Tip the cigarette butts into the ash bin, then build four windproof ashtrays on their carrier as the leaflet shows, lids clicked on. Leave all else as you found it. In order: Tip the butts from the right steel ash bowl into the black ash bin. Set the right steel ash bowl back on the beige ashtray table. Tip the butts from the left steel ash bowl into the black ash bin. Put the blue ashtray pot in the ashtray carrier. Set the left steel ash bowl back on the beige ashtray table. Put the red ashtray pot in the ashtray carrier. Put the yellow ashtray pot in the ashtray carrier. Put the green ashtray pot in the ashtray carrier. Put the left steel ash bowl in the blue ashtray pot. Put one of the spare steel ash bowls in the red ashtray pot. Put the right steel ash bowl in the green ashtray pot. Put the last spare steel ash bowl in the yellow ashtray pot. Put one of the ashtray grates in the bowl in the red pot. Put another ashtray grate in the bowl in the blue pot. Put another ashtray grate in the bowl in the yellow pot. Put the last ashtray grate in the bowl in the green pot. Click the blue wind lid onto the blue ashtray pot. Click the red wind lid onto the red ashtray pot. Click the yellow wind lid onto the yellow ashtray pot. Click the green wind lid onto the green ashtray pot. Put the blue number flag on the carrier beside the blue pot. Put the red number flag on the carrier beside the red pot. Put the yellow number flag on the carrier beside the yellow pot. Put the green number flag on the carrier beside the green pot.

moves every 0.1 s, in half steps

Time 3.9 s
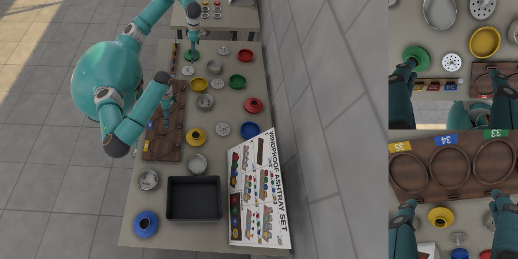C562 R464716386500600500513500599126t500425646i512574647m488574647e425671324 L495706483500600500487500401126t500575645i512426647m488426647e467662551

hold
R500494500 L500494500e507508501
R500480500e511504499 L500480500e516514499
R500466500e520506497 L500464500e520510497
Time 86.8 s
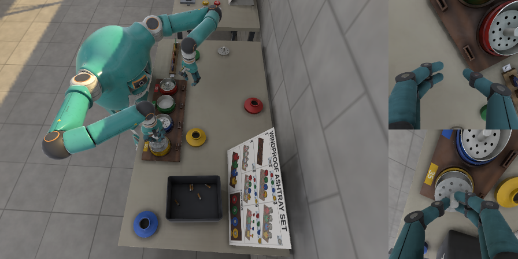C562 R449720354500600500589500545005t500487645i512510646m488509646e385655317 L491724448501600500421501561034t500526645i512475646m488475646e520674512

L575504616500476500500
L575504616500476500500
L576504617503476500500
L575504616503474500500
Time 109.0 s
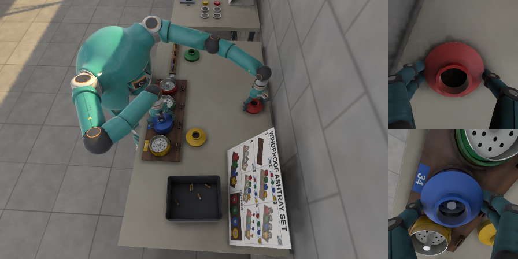C562 R452734386501600500589499545095t500441645i512554646m488553646e413661324 L577743416503600494411500455095t500558646i512446647m488446647e519685470

R500492500
hold
hold
R500504500 L488482499
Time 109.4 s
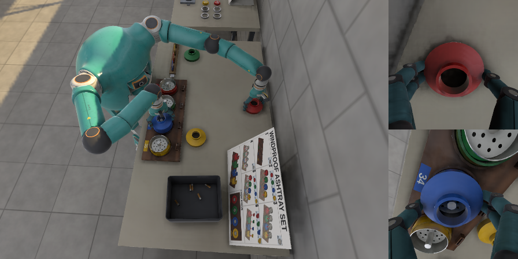C562 R452734386501600500589499545095t500441645i512554646m488553646e413660324 L577743416503600494411500455095t500558646i512446647m488446647e519684470

R500508500t500529500i500476499m500477499e502498501 L472460494500502500500
Rt500510501i500492500m500492500 L447454487500506500500
Rt500499500i500501500m500501500 L421462482499510502500
R500498500t500498500i500502500m500502500 L399470480499512502500
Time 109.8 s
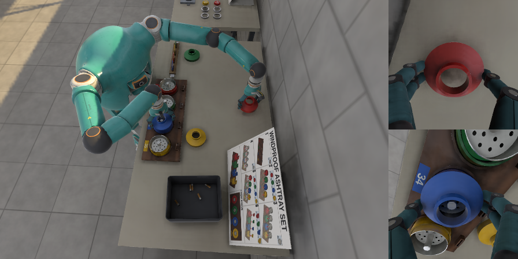C562 R452735386501600500589499545098t500440645i512555646m488554646e413660324 L566735414503600493409500459095t500558646i512446647m488446647e522681479

Rt500497499i500503500m500503500 L383472475500514500500
R500496500t500496500i500503500m500503500 L371474471502514501500
R498496499t500491500i500511500m500511500 L369474470500514503500
R498482499t500493500 L370472468500516503500t500463497
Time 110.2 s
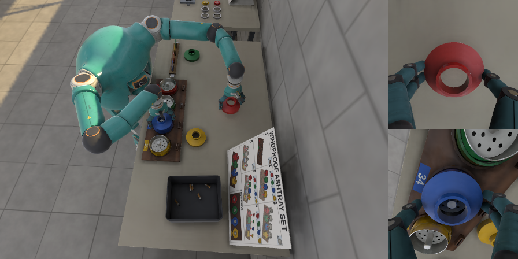C562 R452734386501600500589499545108t500434645i512560646m488559646e413659324 L539729408503600493405501469095t500558646i512446647m488446647e522679485

R500458500t500497501i500507500 L372472469500516503500
R498442483500502500500 L369474470499514502500
R494438449500508500500 L369474470499514502500
R490448414500512500500i500501500m500502500 L370472468500516503500
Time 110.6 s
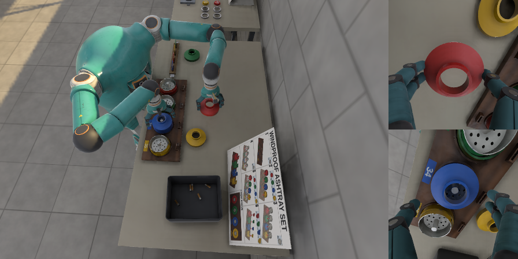C562 R451723381502600500590499543118t500431645i512567646m488566646e405654322 L510723401502600493402501480095t500558646i512446647m488446647e522678479

R486464388499516502500e398490474 L369474470500516503500
R484476374500518503500e396496480 L372474469500514503500
R485478369499518502500e404502487 L375474472500514500500
R483480368499518502500e416504494 L392478477500512500500
